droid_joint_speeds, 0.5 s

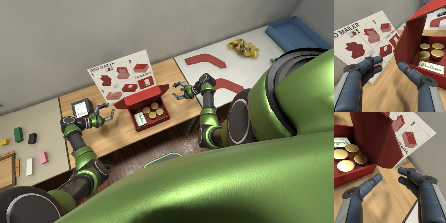R joints 30 4 81 40 -102 -27, 531 -272 190, 69 51 -52, 72 -47 51, 33, tips 0 -26 145, 12 25 147, -12 24 147. L joints 19 11 66 55 -102 -24, 567 169 201, 60 -71 -38, -80 -50 -33, 32, tips 0 25 146, 12 -24 147, -12 -24 147. Torso joints 843. Base. Camera 87 -23 1024, 35 -15 -92, -39 -92 0

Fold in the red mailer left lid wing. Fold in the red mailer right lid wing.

[0.04, 0.46, -0.83, 0.25, -0.13, -0.25, 0.74, 0.000, 0.000, 0.000, 0.000, 0.000, 0.000, 0.000, 0.000, 0.000, 0.00, -0.01, 0.01, 0.00, 0.00, 0.00, 0.74, 0.000, 0.000, 0.000, 0.000, 0.000, 0.000, 0.000, 0.000, 0.000, 0.000, 0.000, 0.000, 0.000]
